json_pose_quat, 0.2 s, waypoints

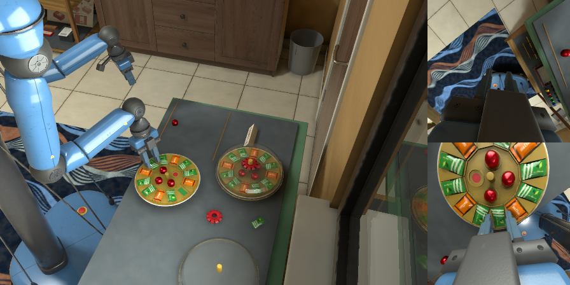R 341 -215 68, 5 -26 -97, -98 -18 0, 31. L 456 180 121, 21 -3 -98, -5 -100 2, 30. Base. Camera -1 -1115 1211, 37 55 -74, 83 -56 0
{"right": {"position": [0.341, -0.215, 0.068], "rotation": [0.085, 0.761, -0.635, 0.101], "gripper": 0.031}, "left": {"position": [0.456, 0.180, 0.121], "rotation": [0.010, 0.994, -0.024, 0.104], "gripper": 0.030}, "base": [0.000, 0.000, 0.000]}

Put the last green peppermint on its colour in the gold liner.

{"right": {"position": [0.350, -0.233, 0.096], "rotation": [0.084, 0.762, -0.634, 0.101], "gripper": 0.034}, "left": {"rotation": [0.009, 0.994, -0.026, 0.103]}, "base": [0.000, 0.000, 0.001]}
